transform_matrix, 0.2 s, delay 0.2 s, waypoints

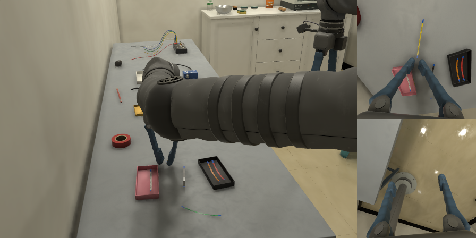R 584 -168 984, 0 0 -100, 33 -95 0, 124. L 657 325 827, 0 0 -100, -65 -76 0, 12. Camera -91 629 1353, 81 -38 -44, -44 -90 -3
right matrix: 0.945 0.326 0.000 0.584 0.326 -0.945 0.000 -0.168 0.000 0.000 -1.000 0.984; gripper: 0.124
left matrix: 0.762 -0.647 -0.002 0.657 -0.647 -0.762 -0.001 0.325 -0.001 0.002 -1.000 0.827; gripper: 0.012

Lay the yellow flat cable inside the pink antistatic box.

left matrix: 0.779 -0.627 -0.002 0.663 -0.627 -0.779 -0.001 0.320 -0.001 0.002 -1.000 0.818
